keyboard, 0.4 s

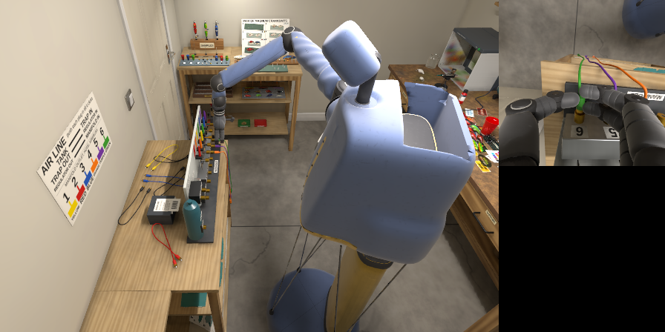R -176 1159 1445, -5 100 -6, 7 -6 -100, 1, tips 0 -15 159, 15 5 159, -15 12 162. Base. Camera 2076, 0 69 73, 100 0 0

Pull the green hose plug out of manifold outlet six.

> s2 k4 e3 x1 B 0 0 0.1
